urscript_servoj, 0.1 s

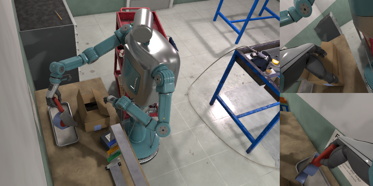R joints 71 -1 -35 50 46 -73 11, 635 10 301, -17 28 -95, 91 41 -4, 16, tips 13 31 124, 21 62 125, 3 63 124. L joints 16 39 -34 133 59 -71 -15, 301 78 194, -4 -16 -99, -32 94 -14, 86, tips 15 4 124, 21 -97 125, 4 -97 125. Torso joints 376. Base. Camera 775 1049 1526, -39 -55 -73, -87 47 11
servoj([1.2357, -0.0256, -0.6031, 0.8751, 0.8020, -1.2686, 0.1918]) # right
rq_move(212) # right
set_thumb([0.013, 0.031, 0.124]) # right
set_index([0.021, 0.062, 0.125]) # right
set_middle([0.003, 0.063, 0.124]) # right
servoj([0.2808, 0.6721, -0.5988, 2.3264, 1.0284, -1.2391, -0.2575]) # left
rq_move(28) # left
set_thumb([0.015, 0.004, 0.124]) # left
set_index([0.021, -0.097, 0.125]) # left
set_middle([0.004, -0.097, 0.125]) # left
set_torso([0.376])
set_base([0.000, 0.000, 0.0000])

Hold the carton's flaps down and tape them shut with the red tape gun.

servoj([1.2174, -0.0162, -0.6059, 0.9240, 0.8004, -1.2701, 0.1918]) # right
rq_move(252) # right
set_thumb([0.019, 0.066, 0.108]) # right
set_index([0.020, 0.037, 0.114]) # right
set_middle([0.004, 0.051, 0.120]) # right
servoj([0.2843, 0.6406, -0.6103, 2.3376, 0.9685, -1.2496, -0.2015]) # left
rq_move(0) # left
set_thumb([0.015, 0.011, 0.123]) # left
set_index([0.021, -0.105, 0.125]) # left
set_middle([0.004, -0.106, 0.125]) # left
